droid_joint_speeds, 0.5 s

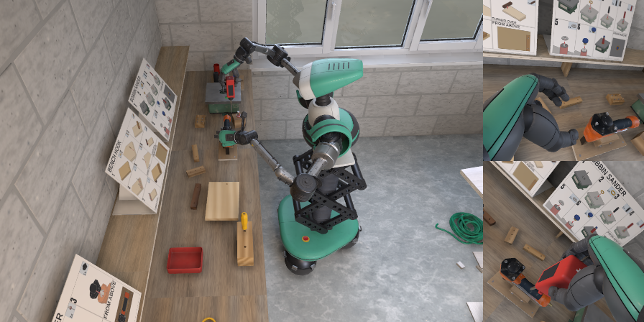R joints 127 50 -77 98 90 -93 40, 510 -170 1209, -2 2 -100, 98 17 -2, 35, tips 18 21 124, 20 72 126, 4 71 125, -13 68 121, -28 68 109. L joints 85 62 -64 117 82 -45 75, 534 66 1078, 0 -79 -61, -100 0 1, 47, tips 15 -16 124, 24 -78 125, 6 -78 125, -10 -40 66, -21 -39 60. Torso joints 212. Base. Camera 475 1514 2256, 0 -73 -69, -100 3 -3

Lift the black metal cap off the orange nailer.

[0.09, 0.34, -0.03, 0.10, -0.04, -0.13, -0.01, 0.79, 0.000, 0.000, 0.000, 0.000, 0.000, 0.000, 0.000, 0.000, 0.000, 0.000, 0.000, 0.000, 0.000, 0.000, 0.000, 0.44, -0.60, -0.19, -0.21, -0.35, -0.84, 0.22, 0.51, 0.000, 0.000, 0.000, -0.002, 0.000, 0.000, 0.000, 0.000, 0.000, 0.000, 0.000, 0.000, 0.000, 0.000, 0.000, 0.002, 0.000, 0.000, 0.000]
